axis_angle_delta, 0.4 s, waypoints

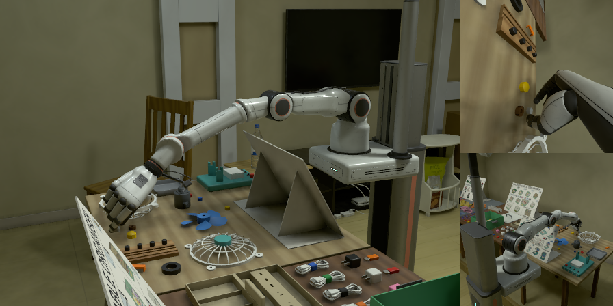R 990 168 26, 48 -32 -82, 58 82 2, 19, tips 22 38 176, 22 95 178, 9 62 105, -14 57 94, -30 55 85. Base. Camera 1085 1624 631, -30 -92 -26, -95 31 -1

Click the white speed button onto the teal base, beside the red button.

position: -0.2 -0.5 -0.4; gripper: 1.9; thumb: 0.0 0.0 0.0; index: 0.0 0.1 0.0; middle: 0.0 0.0 0.0; ring: 0.0 0.0 0.0; little: 0.0 0.0 0.0
base: 0.0 0.0 0.0
